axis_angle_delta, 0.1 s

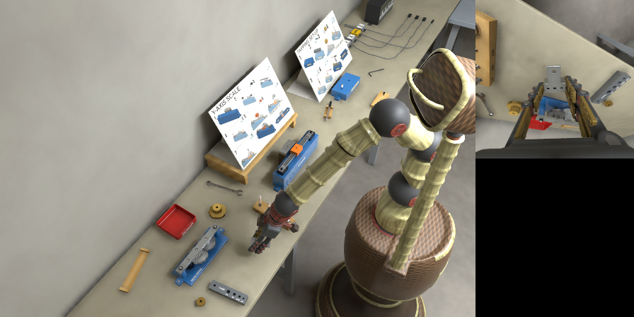R 447 358 76, 36 15 -92, -40 92 0, 47. Base. Camera 13 1050 1472, 38 -54 -75, -86 -51 -7

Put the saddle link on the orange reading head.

position: 0.1 -0.8 3.3; rotation: 0.88 0.21 0.43 1.1; gripper: 3.6
base: 0.0 0.0 0.0
